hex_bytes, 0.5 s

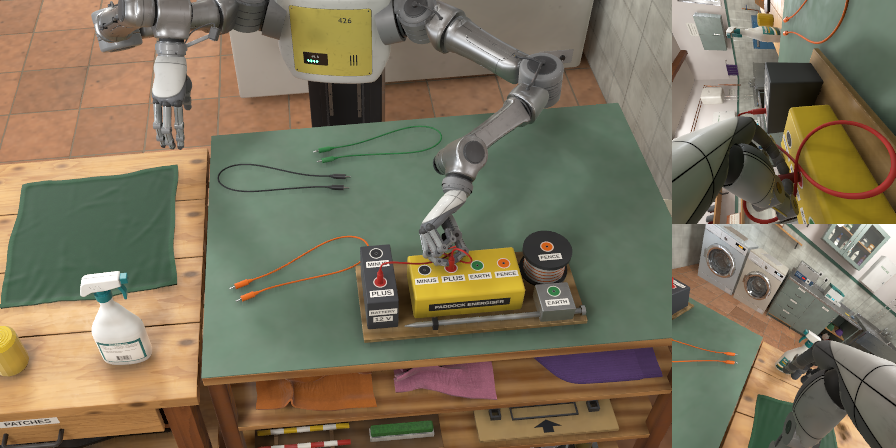R -376 1163 1342, 0 100 0, -14 0 -99, 104, tips 9 -10 133, 25 112 135, 7 113 135, -11 113 131. L 184 1356 1095, 31 59 -74, 91 4 41, 0, tips 18 -39 122, 21 -60 123, 7 -48 71, -11 -45 63. Base. Camera 1459, -3 74 67, 100 4 0

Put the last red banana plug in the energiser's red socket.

800800800800800800000800800800800800800800800800800800800800800800800800800E467EA8D18347DD7338527F87FE84E80180B839800800800
